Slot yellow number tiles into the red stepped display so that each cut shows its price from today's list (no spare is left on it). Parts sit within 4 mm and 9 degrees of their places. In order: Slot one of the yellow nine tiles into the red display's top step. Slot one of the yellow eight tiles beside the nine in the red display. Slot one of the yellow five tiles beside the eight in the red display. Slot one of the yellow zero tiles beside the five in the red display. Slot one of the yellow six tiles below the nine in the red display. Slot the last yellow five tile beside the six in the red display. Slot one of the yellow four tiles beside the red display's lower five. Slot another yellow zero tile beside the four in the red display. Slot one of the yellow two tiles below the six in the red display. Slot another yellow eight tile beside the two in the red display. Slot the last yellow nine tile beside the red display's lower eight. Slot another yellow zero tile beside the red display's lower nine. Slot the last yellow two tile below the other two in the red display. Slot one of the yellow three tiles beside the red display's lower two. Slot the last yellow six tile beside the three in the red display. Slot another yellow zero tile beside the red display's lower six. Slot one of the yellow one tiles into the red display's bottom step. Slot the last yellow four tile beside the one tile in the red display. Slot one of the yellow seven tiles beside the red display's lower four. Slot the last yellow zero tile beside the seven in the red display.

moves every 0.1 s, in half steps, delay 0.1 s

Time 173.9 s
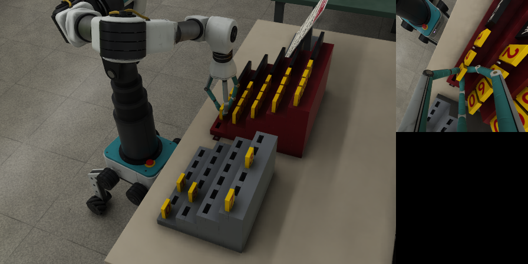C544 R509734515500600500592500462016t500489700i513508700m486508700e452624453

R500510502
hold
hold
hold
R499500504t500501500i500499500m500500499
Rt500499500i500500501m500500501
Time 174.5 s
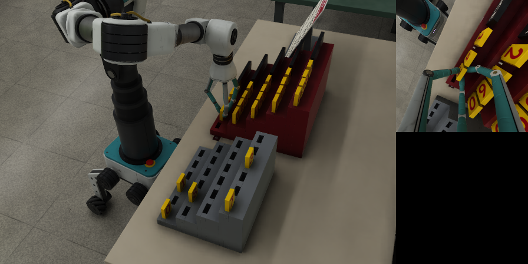C544 R509735515500600500592500462015t500489700i513508700m486508700e453625453

R498498502i501500500m499500500
R498492502t500499499i502500499m498500500
R498476502t500499500i503501500m498501500
R498456498t500498500i503501500m497501500
R490438479t500490500i507504500m493504500e459464489
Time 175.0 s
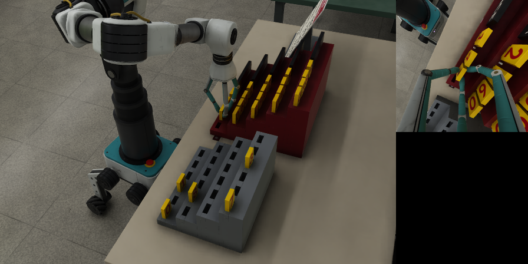C544 R509735515500600500592500462020t500486700i515509700m485509700e453625453

R479428455t500488499i509505499m492505499
R465432423i505503500m495503500
R454444397i501500500
R445462378
R441474371e368516447
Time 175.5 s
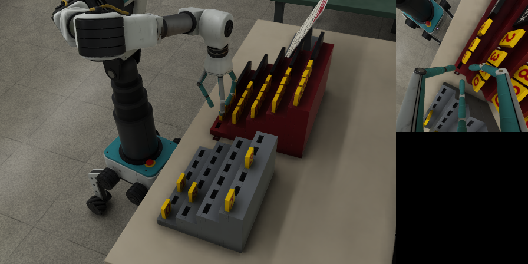C544 R505722505501600500592500462041t500473699i523514700m477514700e439619448

R439484367m501499499e370522455
R441490369498502500500e373526463
R439494367e376536468
R441496367e381540475
R441496367e385544481
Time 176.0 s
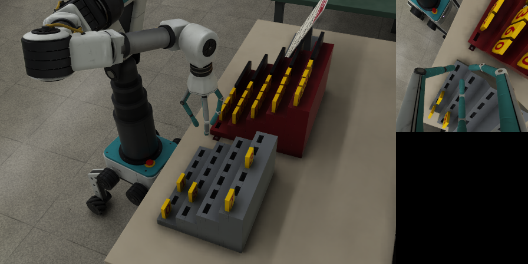C544 R493719478501600501592500461039t500473699i523513699m478513699e413623439

R439498367e392544488
R439496367
R439498367
R441502367e416560497
R441510367
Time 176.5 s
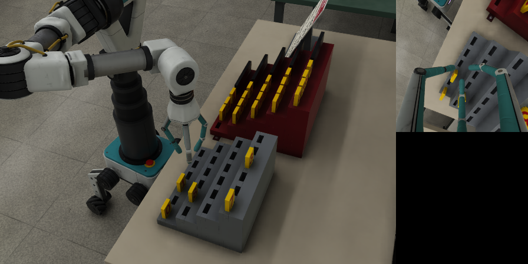C544 R481719450501600500592500461039t500473699i523513699m478513699e391632436

R441526371
R443542378
R453558403
R466566429
R480562459
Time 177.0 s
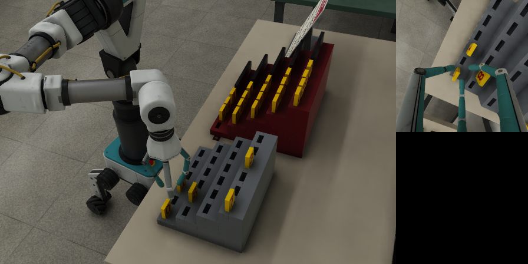C544 R470725425501600501592500461039t500473699i523513699m478513699e379642436

R490550479
R497532493
hold
hold
hold
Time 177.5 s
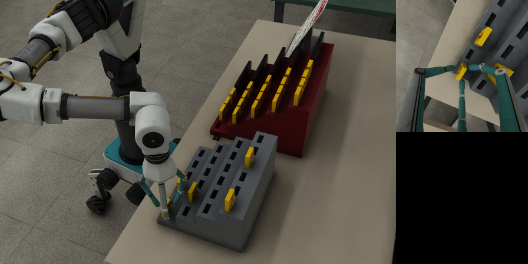C544 R467735419500600500592500461039t500473699i523513699m478513699e378645436

hold
Rt500503502i495498501m504498501
hold
Rt500503501i495497500m504497500
Rt500506500i494496499m506497500
Rt500506499
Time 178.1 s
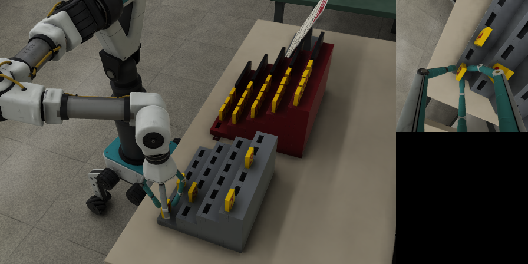C544 R467735419500600500592500461031t500476701i518511700m482511700e378645436

Rt500507500m503498500
Rt500506499
Rt500506499
Rt500507499
Rm501499499
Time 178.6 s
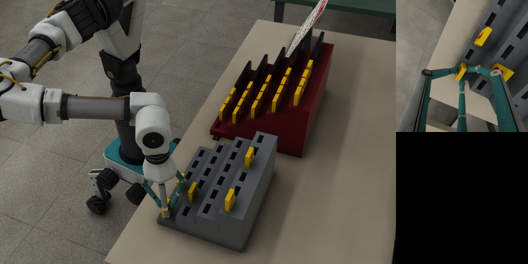C544 R467735419500600500592500461018t500486700i513508699m486508700e378645436

Rt500507499
Rt500509498i500497500m502497499
Rt500510497i500495500m502495499
Rt500509497i500493500m503493499
R498490502i500492499m503491499
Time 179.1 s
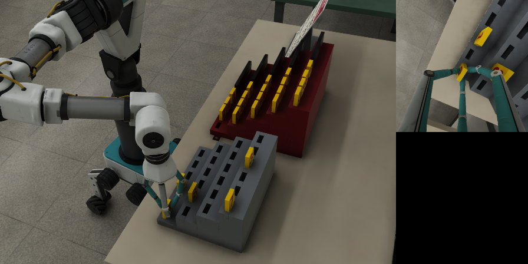C544 R467735419500600500592500461016t500490701i514510700m486510700e378645436

R498480502
R501460504
R501440508
R508420521
R516406542
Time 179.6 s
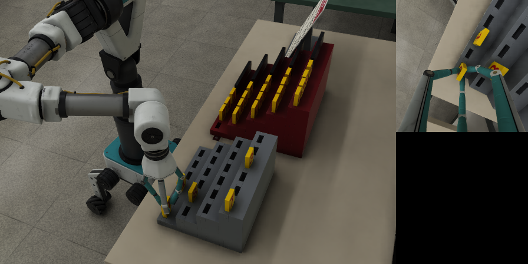C544 R467730419500600500592500461016t500489701i514508700m487508700e377645436

R527408570
R540426596
R548454615500500502500
R552478625
R555496630e566472494
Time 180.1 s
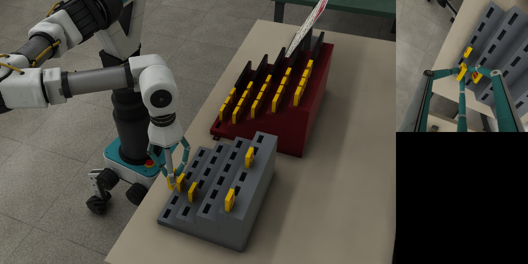C544 R473715432500600499592499461016t500489701i514508700m487508700e381640436

R555508632e570472495
R555514632e579470498
R553516631e579472500
R553518631e586474502
R553518631e595476507
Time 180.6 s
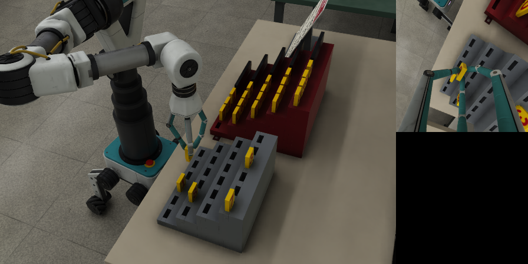C544 R484716458500600499592500461016t500489701i514508700m487508700e397633435

R555520630e604480511
R555520630e611482518
R553522631e612486522
R552524629e613488528
R549526621
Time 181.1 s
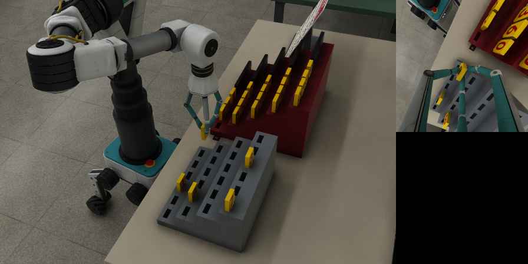C544 R495721483499600499592500461016t500489701i514508700m487508700e419628438

R544530608
R536532587
R526532562
R513524538
R506514519
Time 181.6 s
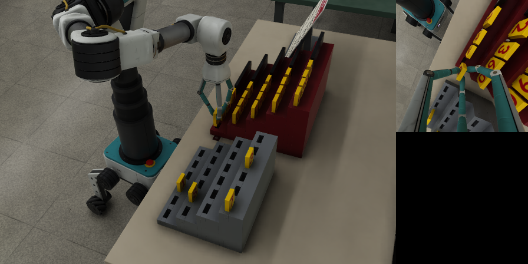C544 R504727503499600499592500461016t500489701i514508700m487508700e440628445

hold
hold
hold
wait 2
R498504502500504500500
R498508502500506500500
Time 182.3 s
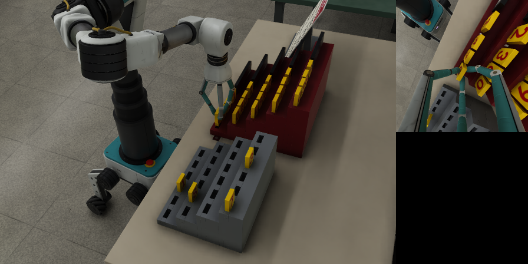C544 R505729506500600500592500461016t500489701i514508700m487508700e442629445

R498514500
R498518502
R498520502
R500520502
R500516502e502506500
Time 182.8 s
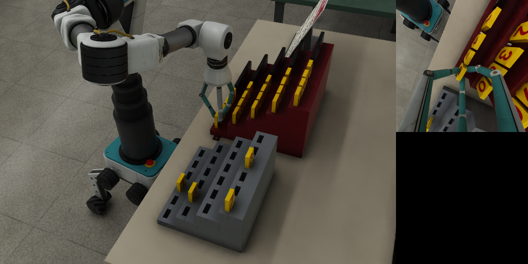C544 R505732505500600500591500458016t500489701i514508700m487508700e442631445

R500514502
hold
hold
hold
hold
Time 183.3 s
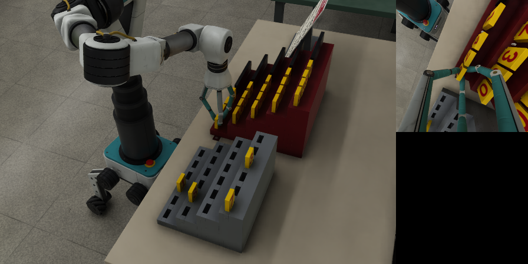C544 R505735505500600500591500458015t500489701i514508700m487508700e443632445

R498500502t500501500i499500500m500499500
Rt500501500i500500501m501500500
R498502502t500499500i501500500m499500500
Ri502500500m498500500
Rt500498500i503501500m497501500
Rt500498500i503501500m497501500
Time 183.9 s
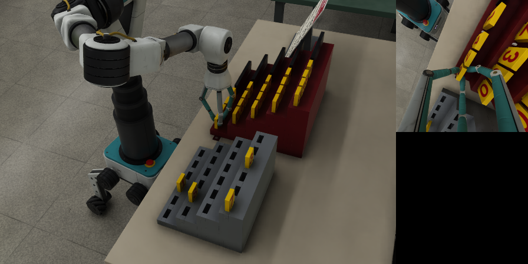C544 R505736505500600500591500458018t500487701i515509700m486509700e443632445

Rt500490499i506503500m493503500
Rt500487498i510506499m490505499
Rt500487499i511506499m489506499
Ri506504499m494503499
Rt500497500i501500500m498500500
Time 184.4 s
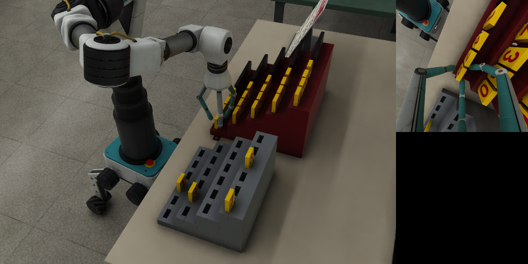C544 R505736505500600500591500458045t500472700i526515700m475515700e443633445

Rm501499500
R500496502
R500492502i499500500
R500484502
R499470504
R497452505
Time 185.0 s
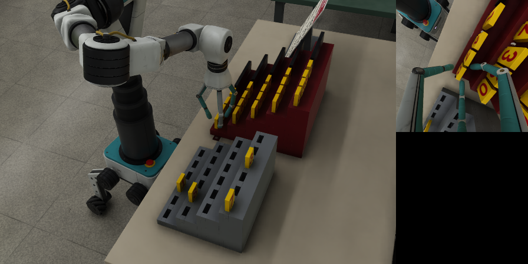C544 R505734505500600500591500458048t500469700i527515700m474515699e443632445

R495434505
R489418506
R483406509500498500500e465450500
R474400513e462444503
R466402516500496500500
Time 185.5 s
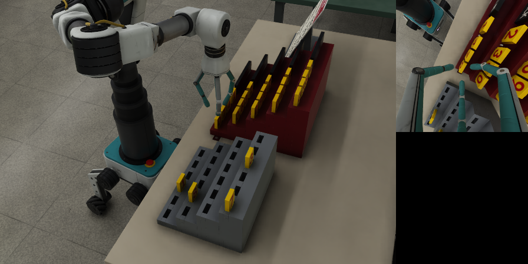C544 R503720506500600500591500459048t500469700i527515700m474515699e439626445

R463412519
R465428519
R470446516500498502500
R478462512
R485476509
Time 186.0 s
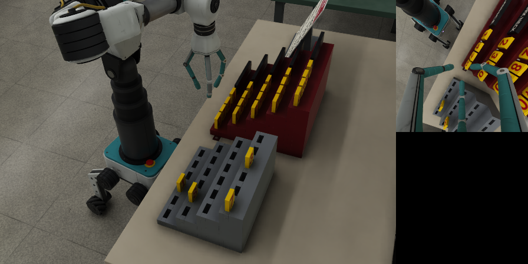C544 R497705509500600500592500460048t500469700i527515700m474515699e432617446

hold
hold
hold
hold
hold
